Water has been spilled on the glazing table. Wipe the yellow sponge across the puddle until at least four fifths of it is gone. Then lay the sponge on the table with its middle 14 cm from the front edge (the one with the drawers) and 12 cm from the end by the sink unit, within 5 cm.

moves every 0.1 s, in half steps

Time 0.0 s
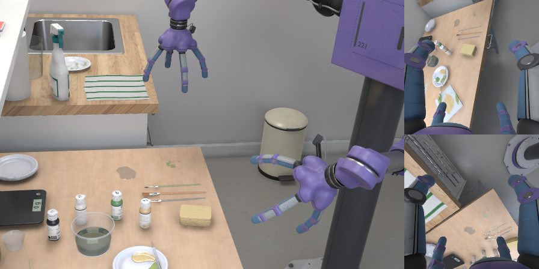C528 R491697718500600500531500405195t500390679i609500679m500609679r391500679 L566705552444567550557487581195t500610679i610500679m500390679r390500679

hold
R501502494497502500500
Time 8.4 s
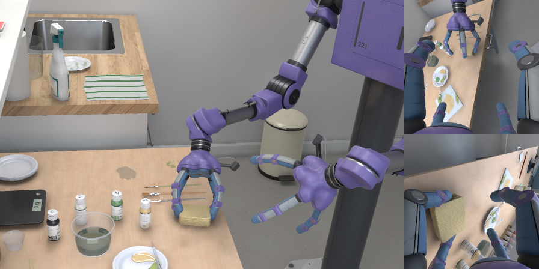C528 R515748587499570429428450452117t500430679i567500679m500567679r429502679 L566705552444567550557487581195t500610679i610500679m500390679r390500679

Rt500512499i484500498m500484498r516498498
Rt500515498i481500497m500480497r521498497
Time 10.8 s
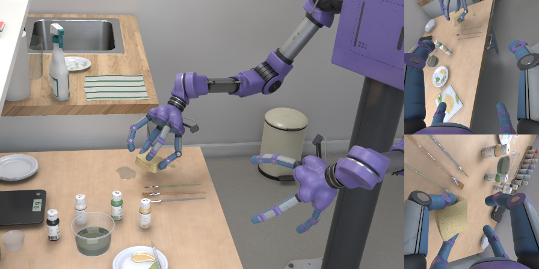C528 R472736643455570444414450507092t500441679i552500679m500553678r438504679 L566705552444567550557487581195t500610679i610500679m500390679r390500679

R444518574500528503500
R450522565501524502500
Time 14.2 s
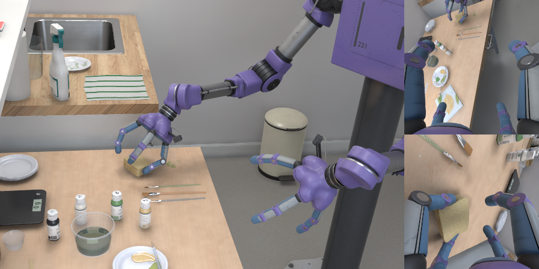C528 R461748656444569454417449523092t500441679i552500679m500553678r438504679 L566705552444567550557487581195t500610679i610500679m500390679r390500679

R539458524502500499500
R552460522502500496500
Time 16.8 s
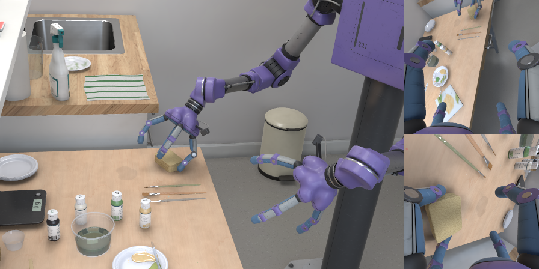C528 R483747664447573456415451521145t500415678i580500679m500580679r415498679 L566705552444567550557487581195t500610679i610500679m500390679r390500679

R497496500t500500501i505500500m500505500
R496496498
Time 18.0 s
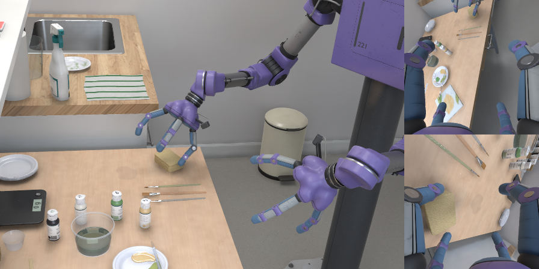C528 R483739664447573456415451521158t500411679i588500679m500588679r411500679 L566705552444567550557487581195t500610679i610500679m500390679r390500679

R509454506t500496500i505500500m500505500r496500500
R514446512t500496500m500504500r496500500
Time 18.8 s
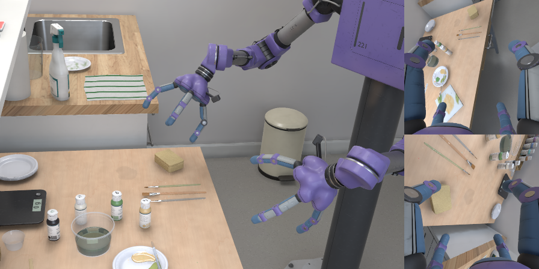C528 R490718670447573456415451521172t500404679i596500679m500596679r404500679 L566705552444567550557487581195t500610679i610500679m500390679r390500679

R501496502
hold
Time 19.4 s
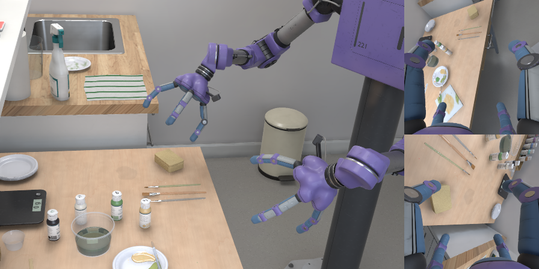C528 R490718670447573456415451521172t500404679i596500679m500596679r404500679 L566705552444567550557487581195t500610679i610500679m500390679r390500679

hold
hold
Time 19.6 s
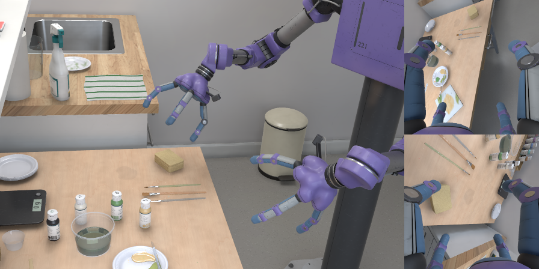C528 R490718670447573456415451521172t500404679i596500679m500596679r404500679 L566705552444567550557487581195t500610679i610500679m500390679r390500679

hold
hold
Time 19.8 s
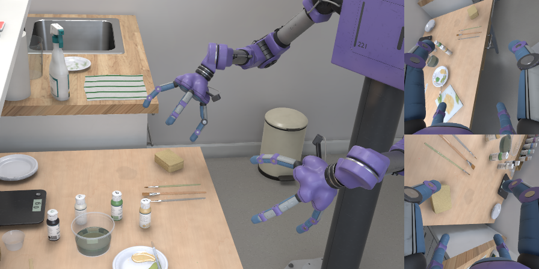C528 R490718670447573456415451521172t500404679i596500679m500596679r404500679 L566705552444567550557487581195t500610679i610500679m500390679r390500679

hold
hold
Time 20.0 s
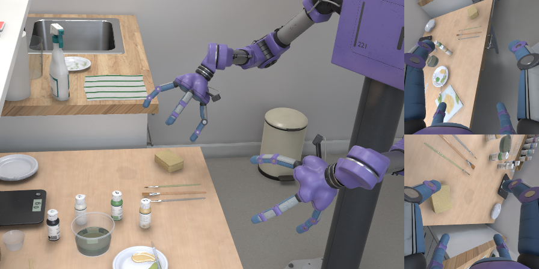C528 R490718670447573456415451521172t500404679i596500679m500596679r404500679 L566705552444567550557487581195t500610679i610500679m500390679r390500679

hold
hold
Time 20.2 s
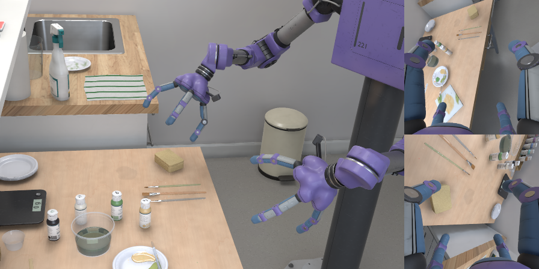C528 R490718670447573456415451521172t500404679i596500679m500596679r404500679 L566705552444567550557487581195t500610679i610500679m500390679r390500679

hold
hold
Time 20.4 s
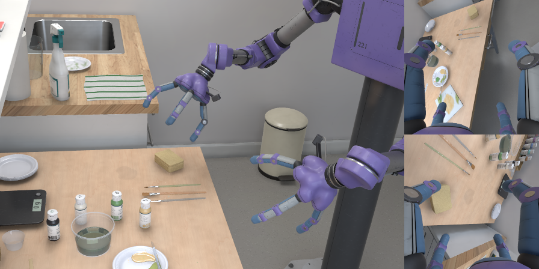C528 R490718670447573456415451521172t500404679i596500679m500596679r404500679 L566705552444567550557487581195t500610679i610500679m500390679r390500679

done
